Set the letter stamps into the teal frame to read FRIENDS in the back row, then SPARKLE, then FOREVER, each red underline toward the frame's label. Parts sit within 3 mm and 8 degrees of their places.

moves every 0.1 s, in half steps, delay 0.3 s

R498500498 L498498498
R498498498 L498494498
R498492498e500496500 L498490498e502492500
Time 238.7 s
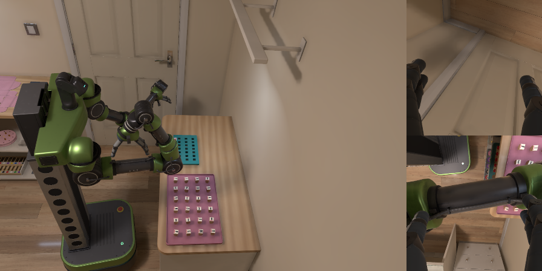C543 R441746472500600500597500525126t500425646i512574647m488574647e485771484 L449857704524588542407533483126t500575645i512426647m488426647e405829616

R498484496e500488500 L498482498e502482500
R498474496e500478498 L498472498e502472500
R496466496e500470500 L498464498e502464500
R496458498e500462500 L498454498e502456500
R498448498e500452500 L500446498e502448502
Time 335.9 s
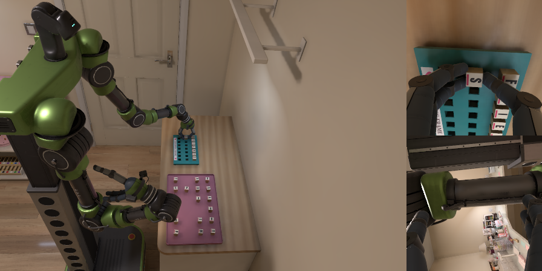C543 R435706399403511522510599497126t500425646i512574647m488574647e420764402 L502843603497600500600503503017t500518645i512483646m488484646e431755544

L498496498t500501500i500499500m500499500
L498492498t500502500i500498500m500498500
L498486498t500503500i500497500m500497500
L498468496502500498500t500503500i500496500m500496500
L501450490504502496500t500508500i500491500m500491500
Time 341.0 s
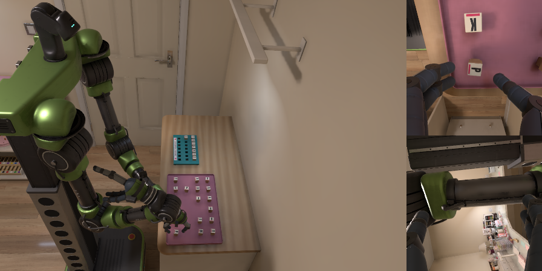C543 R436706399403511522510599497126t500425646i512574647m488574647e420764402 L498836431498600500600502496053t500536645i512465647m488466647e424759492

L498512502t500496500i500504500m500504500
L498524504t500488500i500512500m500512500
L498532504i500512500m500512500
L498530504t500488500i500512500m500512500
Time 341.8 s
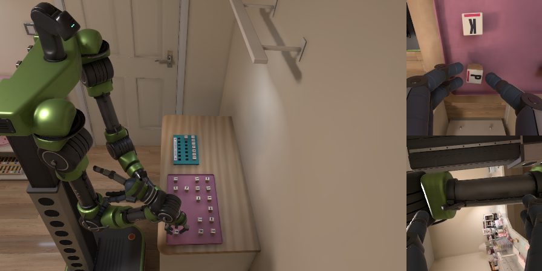C543 R436706399403511522510599497126t500425646i512574647m488574647e420764402 L498841431498600500600502496027t500523645i512478647m488478647e424759491

Lt500493499i500506499m500506499
Lt500489497i500509498m500509498
L498496502t500487496i500510497m500511497
L498488502i500510497
L498468502
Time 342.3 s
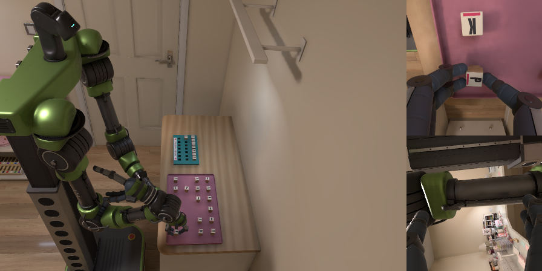C543 R435706399403511522510599497126t500425646i512574647m488574647e420764402 L498842431498600500600502496018t500518645i512482646m488483646e425758491

L500446506500500496500t500489496
L512434527495496484500
L523432551490490472500
L532448574490488463500
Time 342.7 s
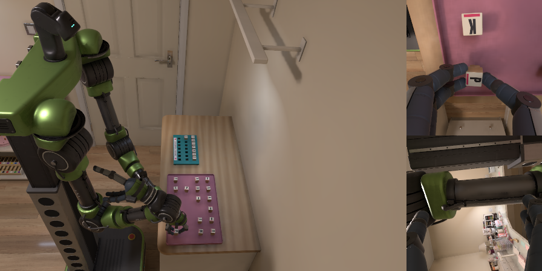C543 R436706399403511522510599497126t500425646i512574647m488574647e420764402 L498840431498600500600502496017t500517645i512483646m488484646e424759491

L537466590490488457500
L542482604491490452500
L544492614491492452500
L545498624495496454500
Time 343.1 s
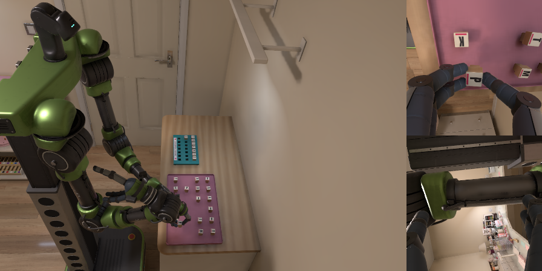C543 R435706399403511522510599497126t500425646i512574647m488574647e420764402 L503830439513599496599487501017t500517645i512483646m488484646e418762499

L541500630498500456500
L538500636502502462500
L534500638504504468500
L530498639505502474500
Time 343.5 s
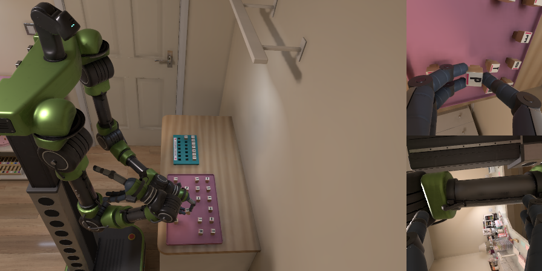C543 R435706399403511522510599497126t500425646i512574647m488574647e420764402 L511829457538592493592462506017t500517645i512483646m488484646e408764510

L526494641505502478500
L520492641505500482500
L516492643507500486500
L512494642508498492500
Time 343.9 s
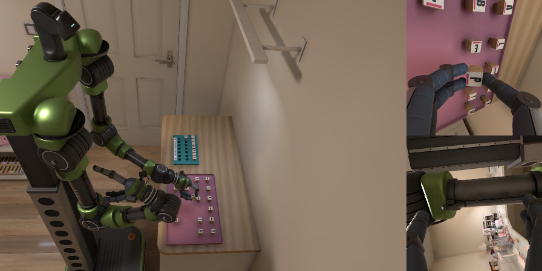C543 R435706399403511522510599497126t500425646i512574647m488574647e420764402 L517828479553584494585447504017t500517645i512483646m488484646e399764516

L506496644510498495500
L504496644510498499500
L502496644510498499500
L498498644508498502500
